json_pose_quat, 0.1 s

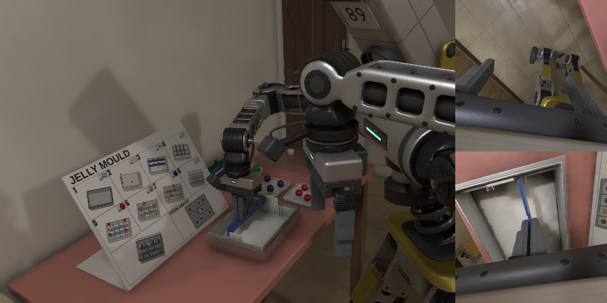R 390 -167 74, 2 2 -100, 81 -59 0, 2. L 289 282 315, 0 0 -100, 0 -100 0, 110. Base. Camera 441 780 647, -3 -92 -38, -99 7 -8
{"right": {"position": [0.390, -0.167, 0.074], "rotation": [0.004, -0.891, -0.453, -0.014], "gripper": 0.002}, "left": {"position": [0.289, 0.282, 0.315], "rotation": [0.000, 1.000, 0.000, 0.000], "gripper": 0.110}, "base": [0.000, 0.000, 0.000]}

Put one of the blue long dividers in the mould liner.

{"right": {"position": [0.389, -0.169, 0.071], "gripper": 0.000}, "left": {"position": [0.289, 0.281, 0.315]}}
